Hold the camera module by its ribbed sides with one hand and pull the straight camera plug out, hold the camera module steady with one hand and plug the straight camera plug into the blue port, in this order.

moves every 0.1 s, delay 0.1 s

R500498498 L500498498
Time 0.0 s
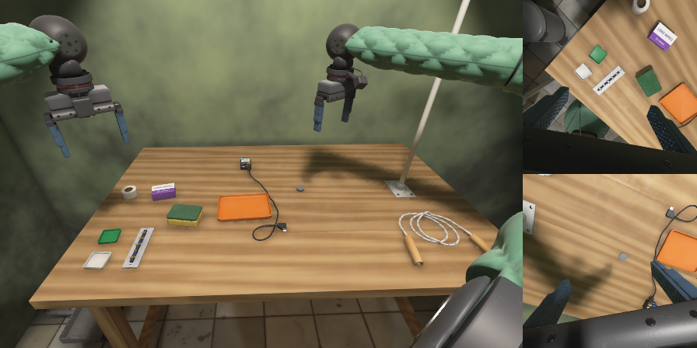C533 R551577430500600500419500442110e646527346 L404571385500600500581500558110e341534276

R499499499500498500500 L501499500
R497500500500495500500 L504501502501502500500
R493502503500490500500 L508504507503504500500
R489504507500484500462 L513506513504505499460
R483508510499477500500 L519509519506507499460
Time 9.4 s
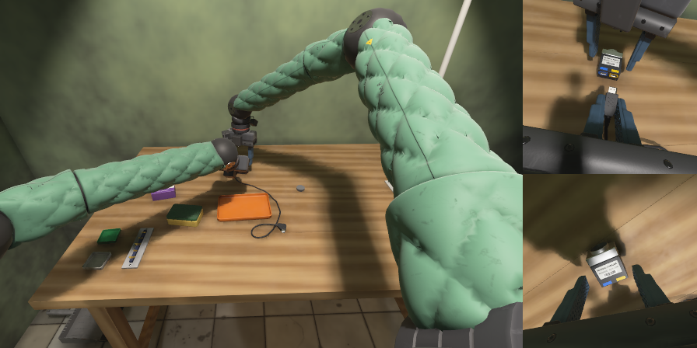C533 R480630470498600491592498460061e555514389 L478625447513567573599500483015e387571313

R499459492495530497462e499497499 L498474496521500497500
R498458489493530497500e500500500 L498475496522500496500
R498458486490531496500e498502501 L499477497522500496500
R498463482487531495500e497507503 L498480498521500497500
R497466480485530495500e496510504 L499482499519500497500
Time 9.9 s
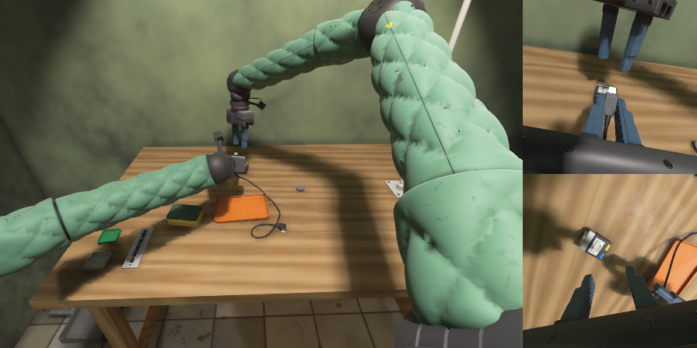C533 R480609466497598481556486418033e561508386 L477612446516535592599500483015e378585306

R497473478483529493500e496518507 L499485499517500497500
R496478476482528492500e494519508 L499487499515500498500
R497486478483524492500e489515507 L499489499512500499500
R497490480485521492500 L499491498510500499500
R497495484489515493500 L499493498507500499500
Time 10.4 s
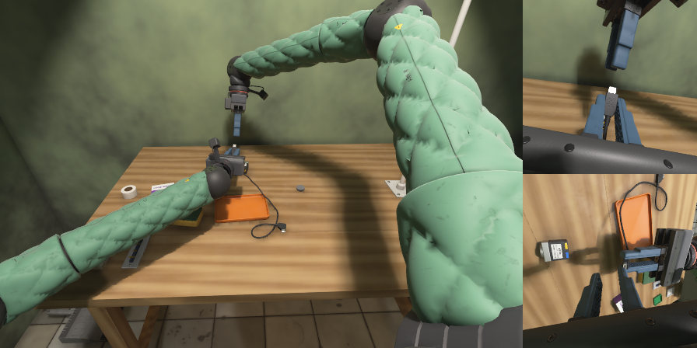C533 R478596455492589455505456410023e564510387 L477605446517507598599501483015e379605300

R498497487491510495500e490517508 L499495499504499499500
R499498491493506497500e494521508
R500499495496503499500e494519507
Re491514506
hold
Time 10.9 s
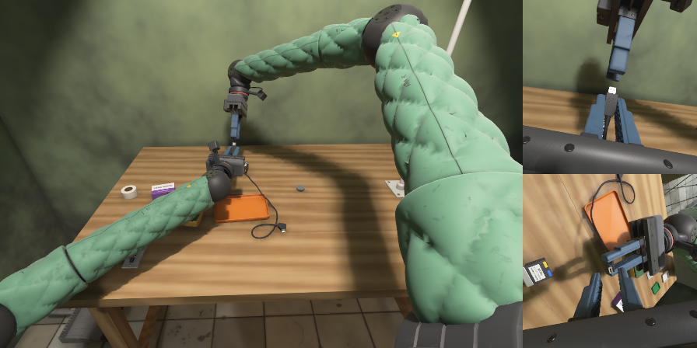C533 R477596449490582444486443419023e564514388 L476604446516500599599500484015e381610299

hold
R500498498
R500499498500500500494
R500500497
R500502496 L499498499500501500500
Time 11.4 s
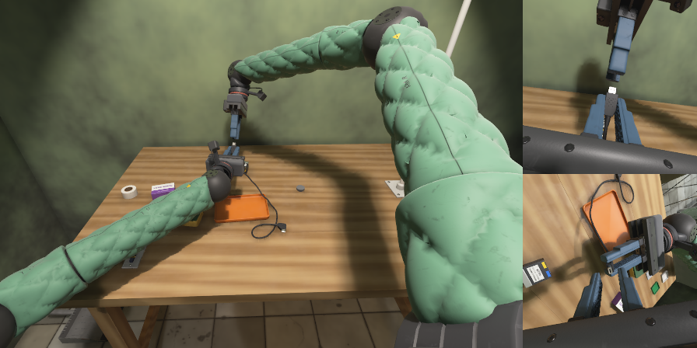C533 R477596449490582444486443419023e564514388 L476604446516500599599500484015e381610299

R499505493
R499508491 L499498499501501500500
R499507492
R500504495500500500482
hold
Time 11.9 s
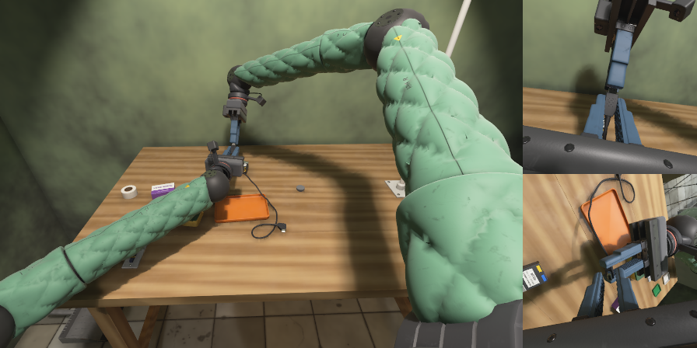C533 R476600447490582444486443419017e566515388 L476604446518499598598501482015e381610299

R500499497
L499497499500500499500
L499497499500500499517
hold
L500498499500500500500
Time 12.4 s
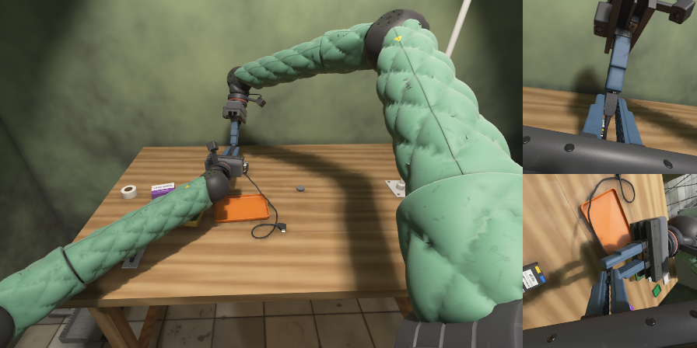C533 R476600446490582443486443419004e566515388 L476604446518500598598500482027e381611298

hold
hold
R500497499500505496500
R500498499499513491500
R499498498498524484500
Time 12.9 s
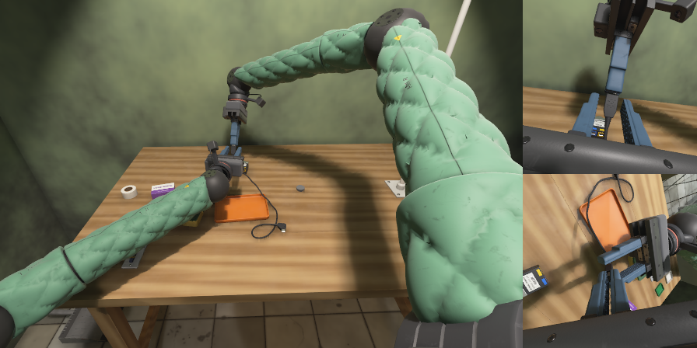C533 R476600446490582444479443421004e565515388 L476604446518500598598500482032e381610299

R500498498496534477500
R500497498495541472500
R500497499495545469500e470487498
R500498499495547467500
R500497499495547467500
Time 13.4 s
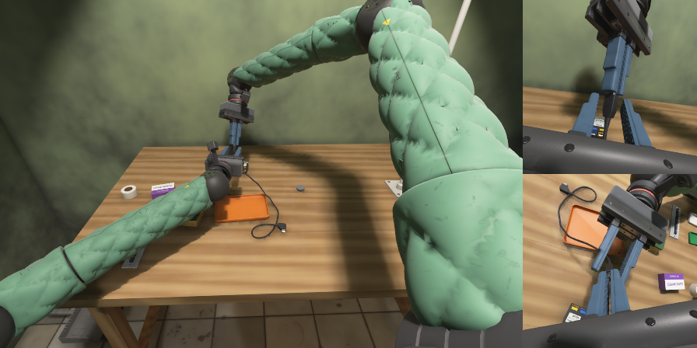C533 R476600446490582443412466466004e559507386 L476604446518500598598500482032e381610298

R500498498495547468500
R500498498495546469500e480501502
R500498498495546468500e488509505
R501499499495546468500e492512506
R501498499495545469500e492512506
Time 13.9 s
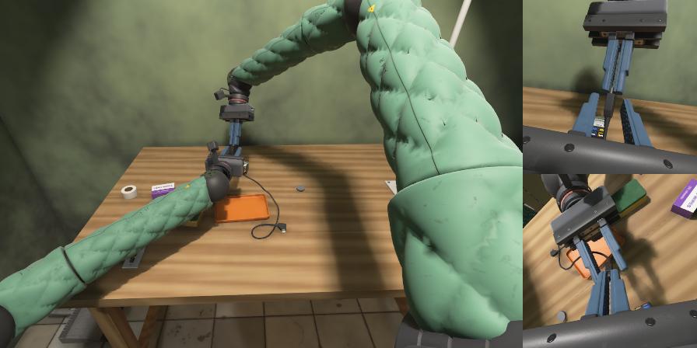C533 R476600446490582444417524550004e551500384 L476604446518500598598500482032e381611299

R500498498495545470500e492512506
R500498498496543471500e498517508
R500498498496540472500e507525511
R500498499496531479500e509528512
R500498499498521486500e504524510 L501499499500500500468
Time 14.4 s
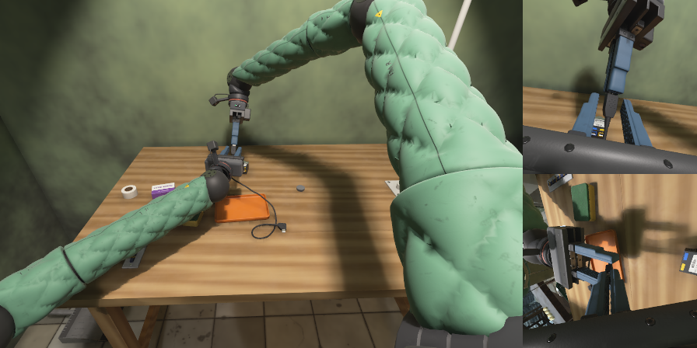C533 R476600446490582444496556583004e555503385 L476604446518500598598500482032e381611299

R500498498499512492500
L499497498
R499497498500501499500
hold
hold
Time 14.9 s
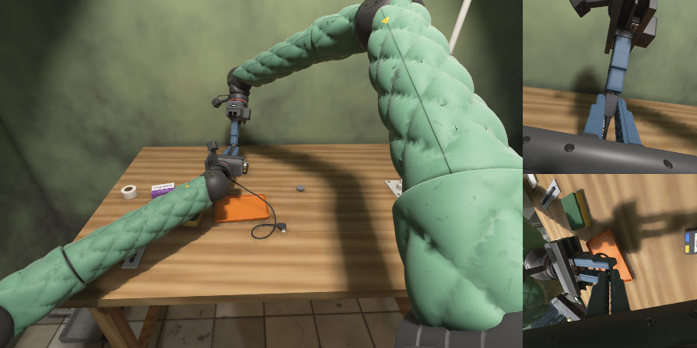C533 R476600446490582444514557581004e558506386 L476604446518500598598500482015e381610299

R500498499500500500515
hold
R500498498 L500498498
hold
hold
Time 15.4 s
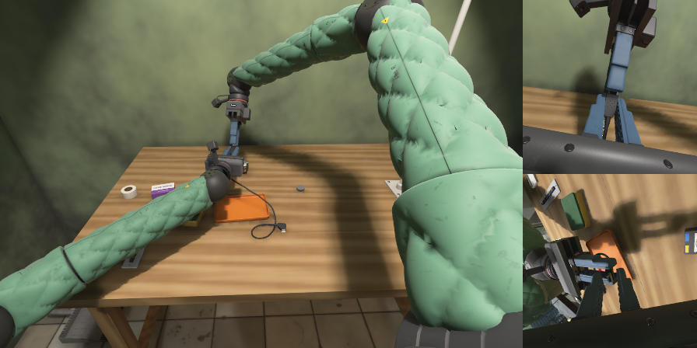C533 R476600446490582444514557581019e558506386 L476604446518500598598500482015e381610299

R500496500e494514506
R500494501501499501500e496516507
R501491504502494504500e500520508
R502487508503486509500e505528510
R503488511506476515500e505530511 L500499499499500500500
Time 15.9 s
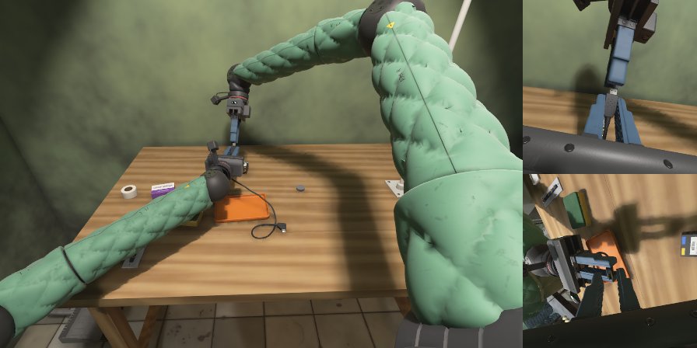C533 R477598448490583445506556583019e561509386 L476604446518500598598500482015e381610299

R503491511509466520540e502525509 L500501499497500500500
R502493511511458524500 L499503499495500501500
R501496511513453525500 L499505499494500501500
R502498512514450524500 L499506499492500502500
R503498514515448522500 L499508500489500502500
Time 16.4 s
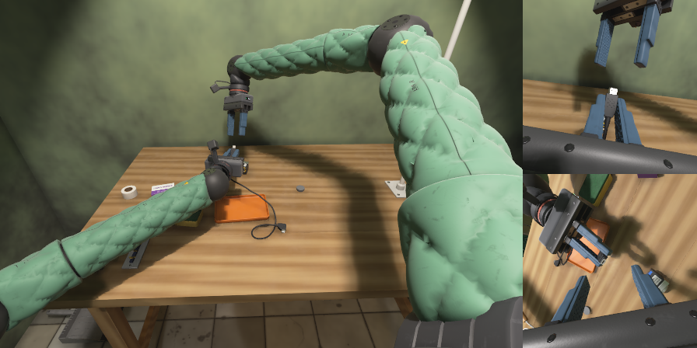C533 R478595455492589455430527567059e568518389 L476607446518508598598500482015e380606300

R503499517517446519500 L499510501487500502500
R502501517517446516500 L500513500485500502500e501460514
R502504515515445514500 L499515500483500503500
R503509514514444512500 L498516502482500504500
R503513512512446510500 L499518502482500503500
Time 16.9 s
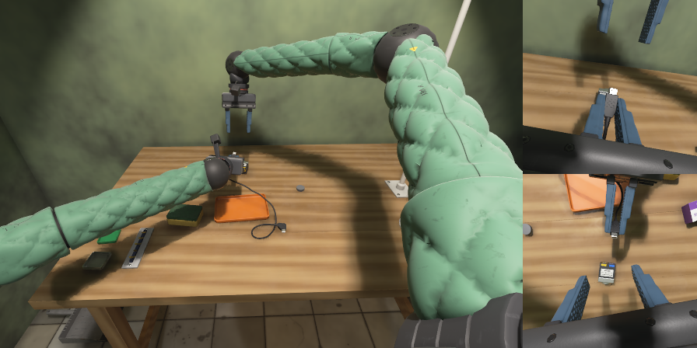C533 R479597464496597478404490474059e572521389 L475614447517534593598500482015e378587305

R502516509510445508500 L500519502481500503500
R501520506508445506500e489510505 L499519502482500503500e521468516
R500524504506445505500e484505505 L498518503483500503500
R500524502504447505500e483504505 L498516502484500503500
R500526501502447505500e482506505 L499514502485500502500
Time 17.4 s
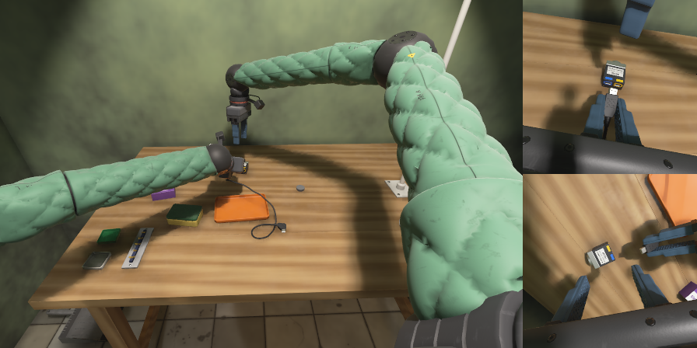C533 R480609469499600490475490404059e573525389 L475626449514563577598500483015e384569312

R500526500502447505500e481506505 L500513501487500502500
R500525499502449504500e480505505 L500511501489500502500
R500524498501449504500e479506505 L500510501491500502500
R500522498501448504500e478506505 L500508501492500501500
R500519498501450504500e478506505 L499508501494500501500
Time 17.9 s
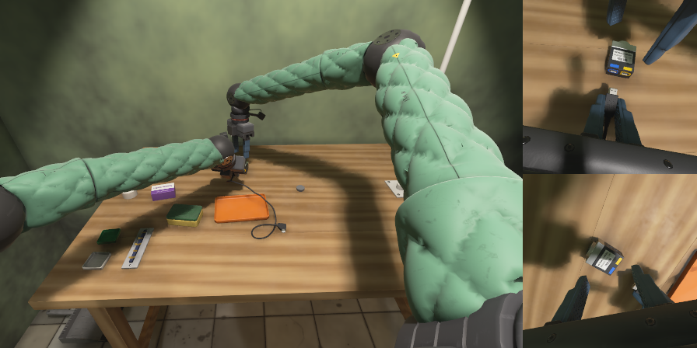C533 R480624469499600491568494427059e568524390 L475633451511578561598500482015e393565316

R500514498501458504500e481506505 L499506501496500501500
R500512498501465503500e482508505 L500504500
R501508499500477502500e484509504 L500502499499500500500
R500504499500488501500e486510504 L499501499
Re489510504
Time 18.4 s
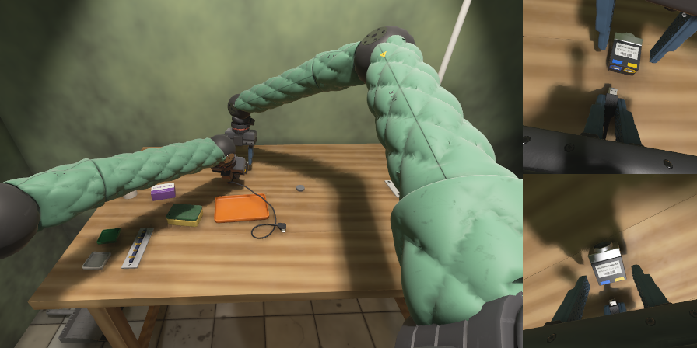C533 R480632469498600491598500481059e563522391 L474636452511582557598500482015e397567317

hold
L500498498
R500498498
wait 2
R500501499e488510504 L500499500
R501505499e485508504 L500500501500499500500
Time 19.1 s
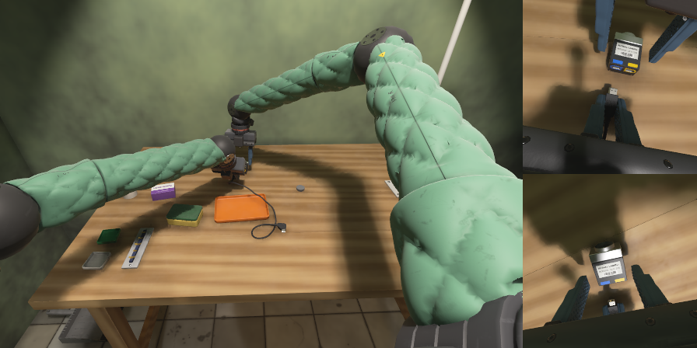C533 R480632469498600491599500483059e562522391 L474637452511582557598500482015e398567317

R501511499e481508504 L501502503
R501514499e479508504 L501503504
R500513499e479509504 L500502504500500501500
R500507499e482509504 L500500502
Re485509504
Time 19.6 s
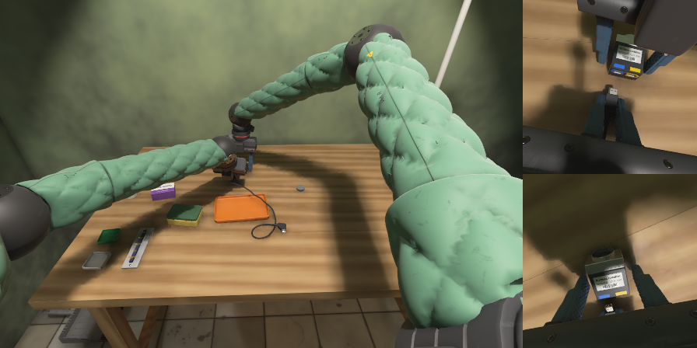C533 R480640469498600491599500483059e557521391 L475639455510582556599500483015e401569318

hold
hold
R500498499501500500470
L500498499
R500498499500500500500
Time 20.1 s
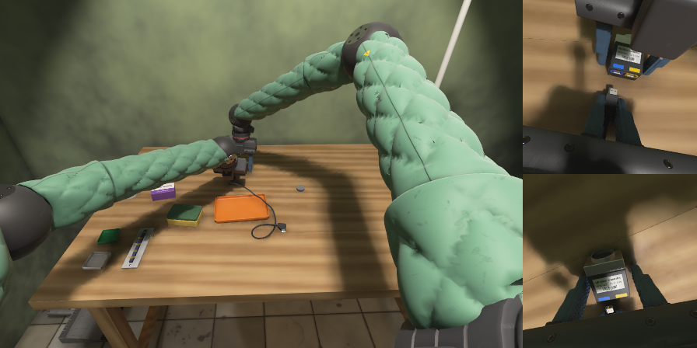C533 R480640470498600492599500483046e556521391 L475639455509582556599500483015e401569319

hold
hold
hold
L500498502
L501498506
L502498507
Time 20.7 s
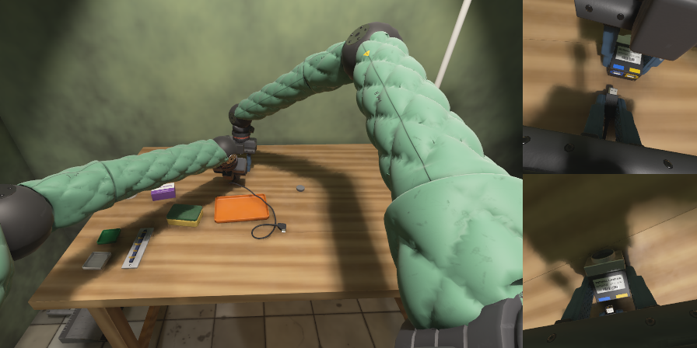C533 R480640470498600492599500483043e556521391 L475639455509582556599500483015e402569319

L501497506
L501497505
L501497504
L501498503
L500498502
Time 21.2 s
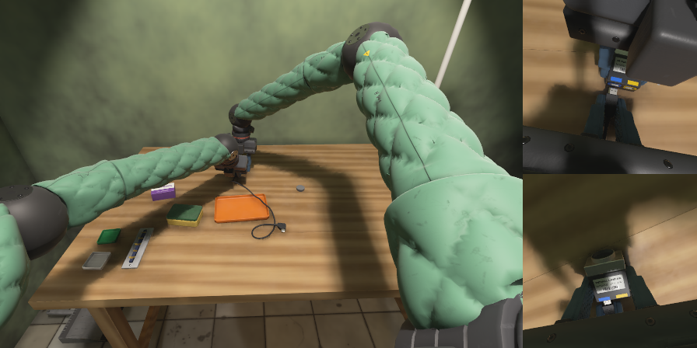C533 R480640470498600492599500483043e556521391 L476639459509582556599500483015e406570320

L500498502
R500498498 L500498502
L501498503
R499498496 L501498504
R499498493 L501498505
